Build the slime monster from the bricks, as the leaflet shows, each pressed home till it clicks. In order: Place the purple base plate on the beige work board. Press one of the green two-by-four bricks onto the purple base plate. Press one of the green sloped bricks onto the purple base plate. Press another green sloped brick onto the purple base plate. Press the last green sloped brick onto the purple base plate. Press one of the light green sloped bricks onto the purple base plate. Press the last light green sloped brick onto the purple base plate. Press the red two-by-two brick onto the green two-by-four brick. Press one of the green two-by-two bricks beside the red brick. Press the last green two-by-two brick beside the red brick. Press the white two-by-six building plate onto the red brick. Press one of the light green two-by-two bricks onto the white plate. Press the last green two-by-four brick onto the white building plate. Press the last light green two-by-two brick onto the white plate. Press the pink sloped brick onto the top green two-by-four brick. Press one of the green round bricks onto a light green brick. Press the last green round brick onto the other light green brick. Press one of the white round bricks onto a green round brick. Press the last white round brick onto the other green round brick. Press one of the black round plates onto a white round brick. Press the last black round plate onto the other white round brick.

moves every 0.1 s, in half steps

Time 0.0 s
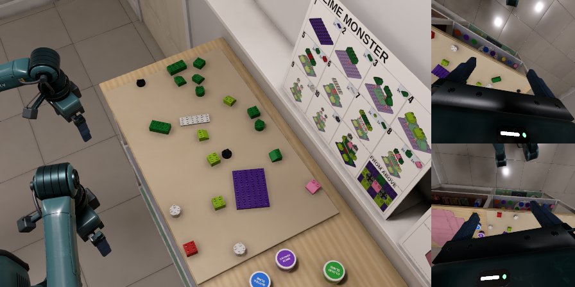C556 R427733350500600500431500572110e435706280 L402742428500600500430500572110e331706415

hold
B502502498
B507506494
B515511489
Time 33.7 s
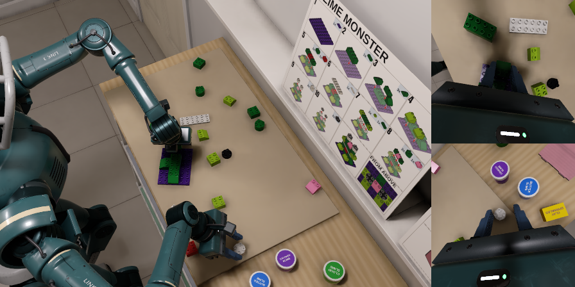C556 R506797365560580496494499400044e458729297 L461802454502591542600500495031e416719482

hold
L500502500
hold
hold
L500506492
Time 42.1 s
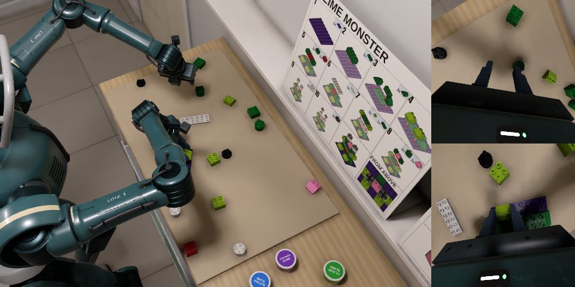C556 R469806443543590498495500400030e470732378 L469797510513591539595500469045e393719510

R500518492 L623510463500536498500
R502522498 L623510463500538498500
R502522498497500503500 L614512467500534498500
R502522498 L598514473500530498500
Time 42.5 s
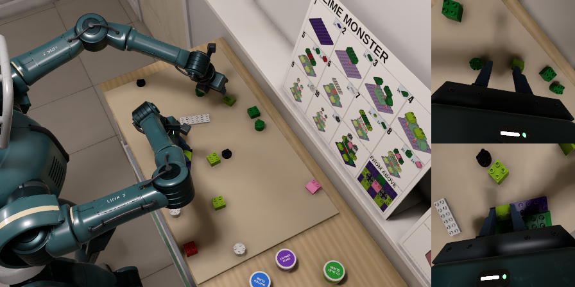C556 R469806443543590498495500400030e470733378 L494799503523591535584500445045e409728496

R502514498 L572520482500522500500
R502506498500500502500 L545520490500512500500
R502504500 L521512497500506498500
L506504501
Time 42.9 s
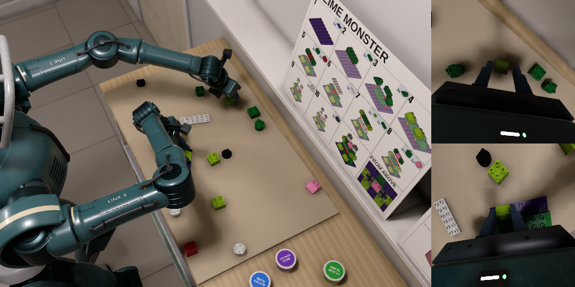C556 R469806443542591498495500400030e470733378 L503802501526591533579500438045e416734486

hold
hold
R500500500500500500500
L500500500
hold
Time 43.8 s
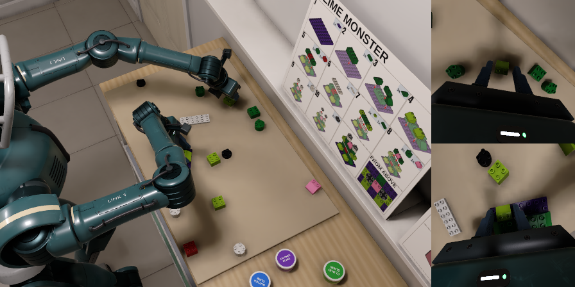C556 R469806443543590498495500400044e470733378 L503802501526591533579500438045e416734486

hold
hold
R500496500 L500508500
R500488498 L500518500
R500478498 L500524500
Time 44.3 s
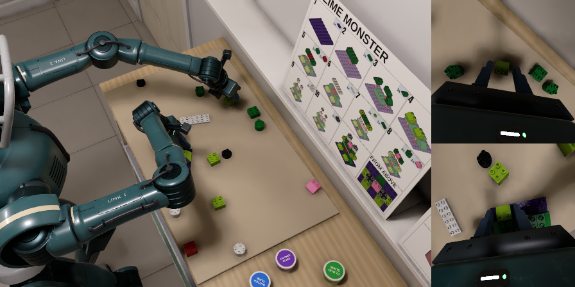C556 R469805443543590498495500400044e470732377 L503804501526591533579500438045e416735486

R500472500500500500503 L500524502
R501476496500494500500 L500516502
R500486490500484500500 L500510500500500500474
R501494478500470500500
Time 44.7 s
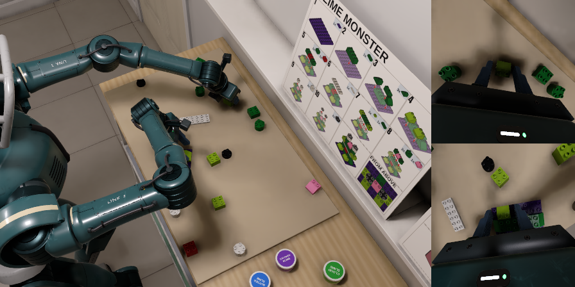C556 R469800442543590501500500400047e471729374 L503807501526591533579500438042e416738485

R503496468500458500500
R504496464500450500500
R503498462500444500500
R501500459500444500500
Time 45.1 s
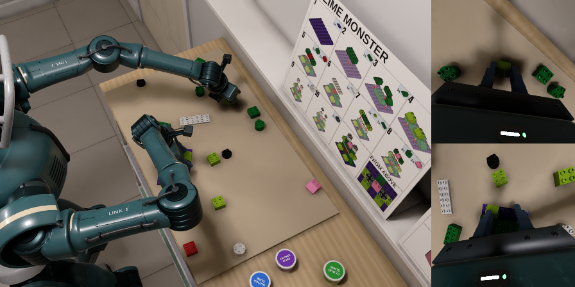C556 R469800434539591516537501407047e475727359 L503808501526591533579500438031e416738485

R504498458498444500500e507484415
R503498460498442500500e500484418 L500492500
R501500459500444500500e495490417 L500482500
R502500457500444500500e490494418 L500470500
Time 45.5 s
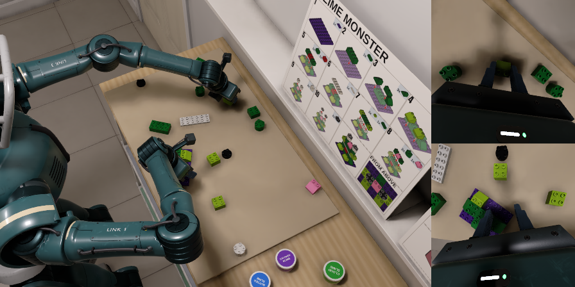C556 R470800425529591531573500431047e476724341 L503806501526591533579500438031e416737486

R503498460500442500500e487492423 L500460498
R503500460498442500500 L494466488500504500500
R501502459498444500500 L488480473500510500500
R501500459500442500500 L477488449500520500500
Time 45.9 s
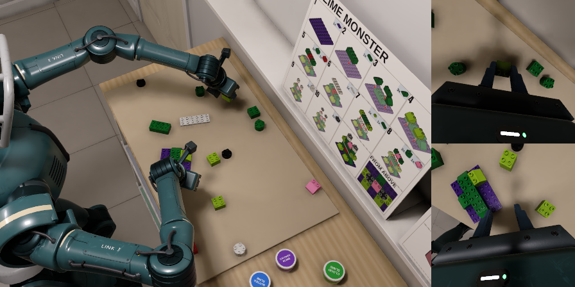C556 R470799416513591540595500469047e472723324 L502799498528591532576500435031e414731489

R504500458500442500500 L467490423500530500500
R503500460498442500500 L460492407500536500500
R501502459498442500500 L457494402500538502500
R501502459500442500500 L456496397500540502500
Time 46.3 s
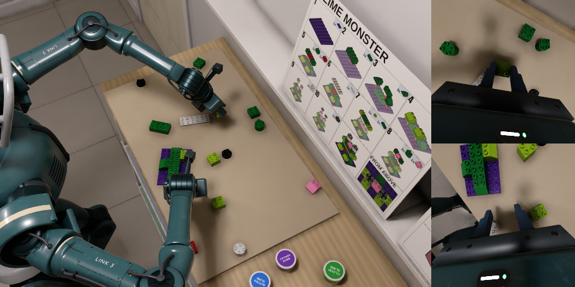C556 R471799407494591542599500512047e468724313 L493797478535590524557500418031e410724495

R501502459500442500500 L456496396500540502500
R501502459500442498500 L456496397500540500500
R501502459500442498500 L456498397500540500500
R501502459500442500500 L455500399500538500500e507488485
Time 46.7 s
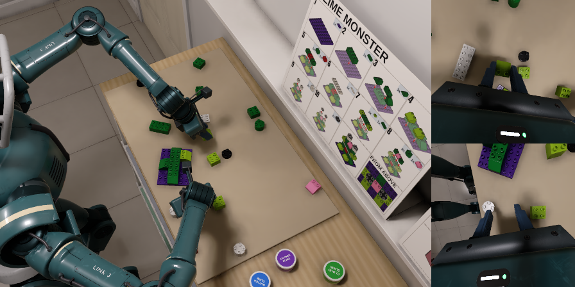C556 R471800398478591536585500553047e466728308 L484796455541590513529500404031e409721495

R503502460500442500500e502500502 L456502397500538502500e511488480
R501502459498442500500 L460504405500538502500e513494478
R501502459498442500500 L464504416498534500500
R501502459500442500500 L473514438498524500500
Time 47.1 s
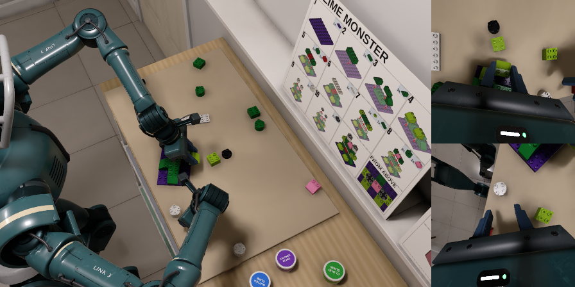C556 R472800389464591523554500584047e466728309 L475797434542591501502500400031e412719490

R503502460500442500500 L484524461500514500500
R503504460500442500500 L492528480500508502500
R501504459500442498500 L497526493
R501502459500444498500 L500516500500500500500
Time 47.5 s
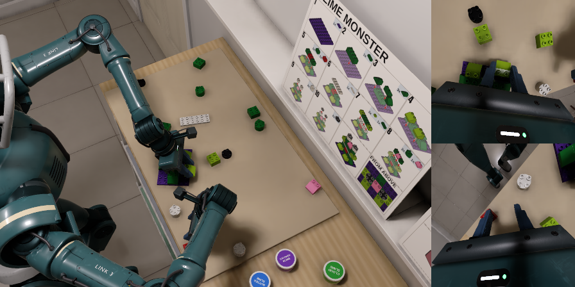C556 R472801379458591505512500599047e467729310 L473802428542591497494500400031e414723488

R501504459500444500500e504492509
R503504462498448500500
R504504466498452500500
R501506476500464500500
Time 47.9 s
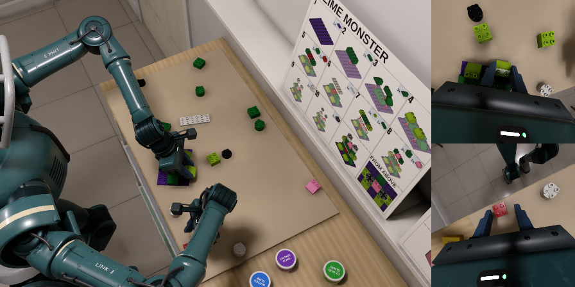C556 R473801371459591488472500596047e468728311 L473803429542591498494500400031e414723488

R499508485500478500500
R500506492500490500500
hold
hold
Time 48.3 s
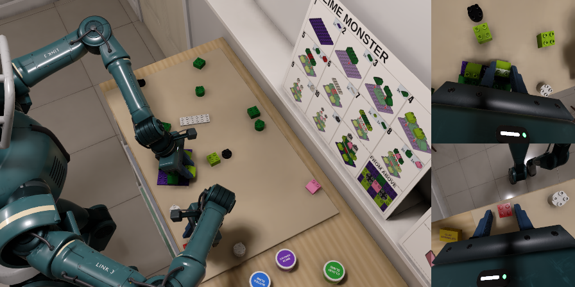C556 R473802369461591484462500593047e468729311 L473803429542591498494500400031e414723488

R498510502500500500500 L488504499
R497522503 L478510499500500502500
R498524502 L477514503
R500522500 L479514503
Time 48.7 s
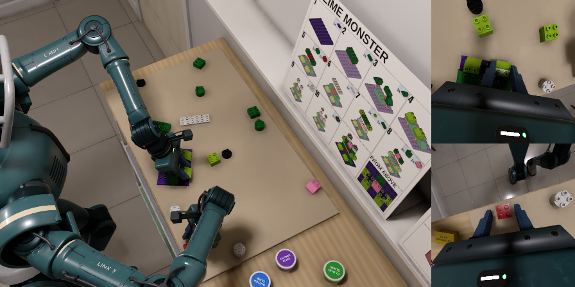C556 R472806369461591484462500593047e468730312 L469805429541591498494500400031e413724489

R500516500 L489508495
R500508500500500500471 L496508491500500502500
R502504500 L499516496499500504500
L501520504
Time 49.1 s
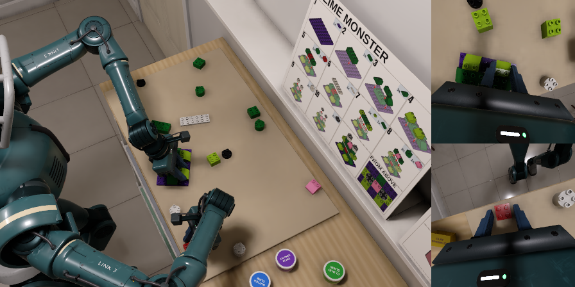C556 R472808369461591484462500593039e469731313 L467806428541591498495500400031e413724489

L499524504
Le503506497
L502512502
L502504502
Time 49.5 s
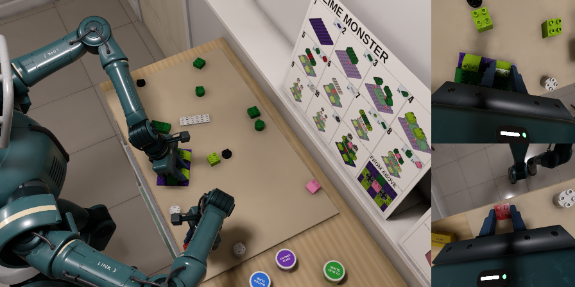C556 R472808369461591484462500593030e469731313 L467806428541591497494499400031e413724490

L503502503
hold
hold
hold
R500500500 L502502502500500500514
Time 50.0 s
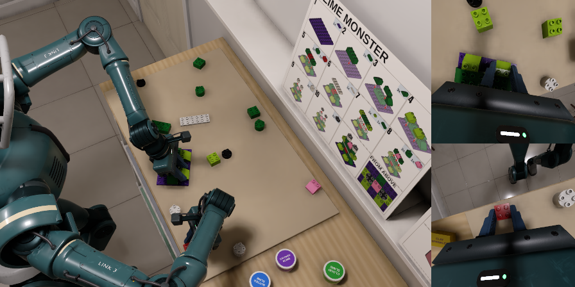C556 R473808369461591484462500593030e469731313 L468806428540591497494499400031e413724489

hold
hold
hold
R500494500 L500496500
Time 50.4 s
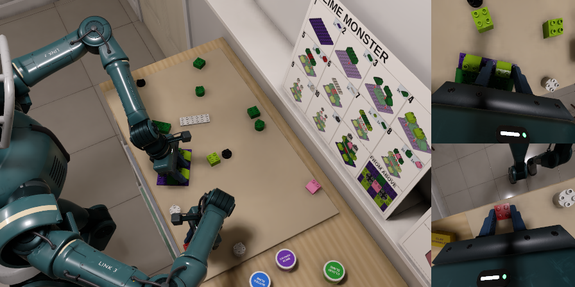C556 R473808369461591484462500593030e468731313 L468806429540591497494499400045e413724490

R500484500 L500488500
R500472500 L500478500
R498462500 L500472498
R498462510 L500474508500498500500
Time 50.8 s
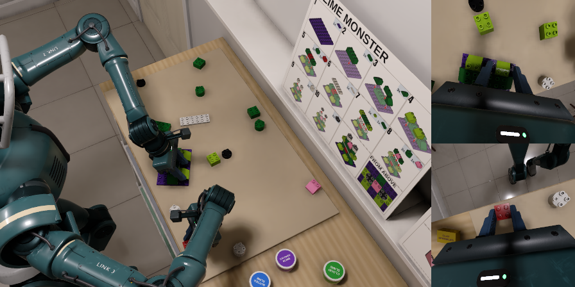C556 R472803369461591484462500593030e468729311 L468802428540591497494499400045e412722490

R497472524500504500500 L502482527500492500500
R493484550500510500500 L506490555500486500500e480486526
R490490578500514500500 L509494586500478500500e468488540
R487492600500518500500e528490574 L510496609500472500500e460494550
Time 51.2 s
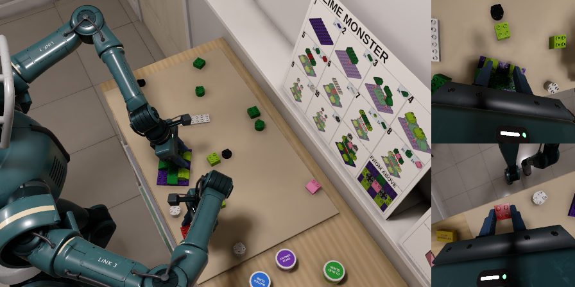C556 R471798380460591487469500595030e471727318 L469799440541591502505499400045e408719496

R485494611500522500500e526492582 L510498619500470498500e455498551
R484494613500522500500e521498585 L509500623500468498500e457500545
R483494611502522500500e516504582 L511500624500468500500
R484496613502522500500e511502587 L513500624502468500500
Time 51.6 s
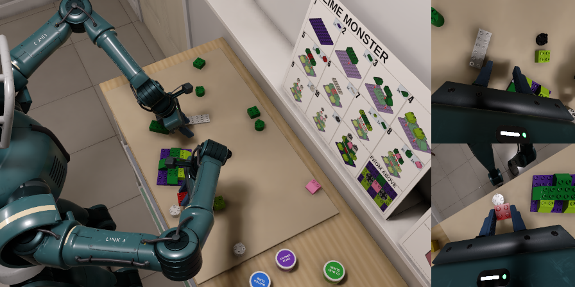C556 R467797405458591493485500599030e476727337 L471799468540591511529499404045e397719507

R484500613502522500500 L511500624502468500500
R486502607500520500500 L511500622500468500500
R486504597500520500500 L511502624500468500500
R489506575502516500500 L509504621502468498500
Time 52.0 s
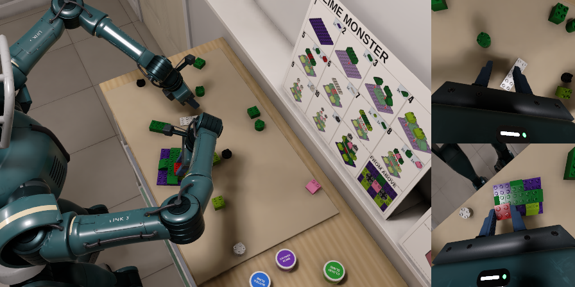C556 R464797428458591499501501600030e476728357 L473799495536591521552499414045e390721513

R493508550502510500500 L509502621502468498500e488506509
R498508526 L511502622500468500500
L513502624500468500500
L510504615502470500500
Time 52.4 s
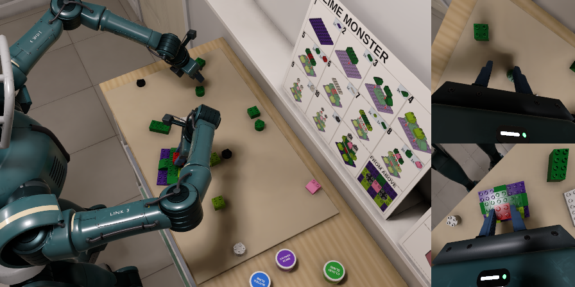C556 R463798436457590502505500600030e475730363 L475800523529591529571499430045e389724514

L509504605502472498500
L508506582502478498500
R500500500500502500500 L506510553500486500500
L504508528500494500500
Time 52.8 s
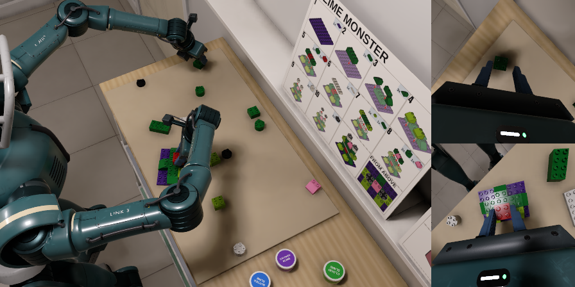C556 R463798436457590502506500600030e475730362 L476801541524591534582500443045e392729513

hold
hold
hold
hold
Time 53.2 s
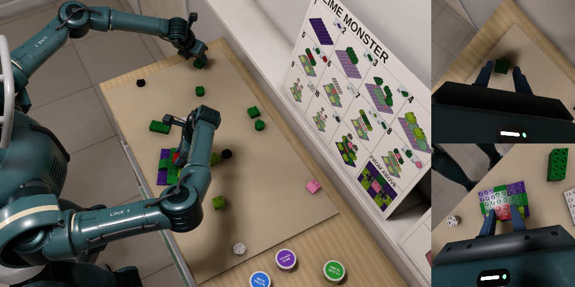C556 R463798436457590503506500600030e475730362 L476802542524591534582500443045e392730512

R489508502500498498500 L500510502
R479516501 L500522502
R475520500 L500526500
R480518497 L500524500
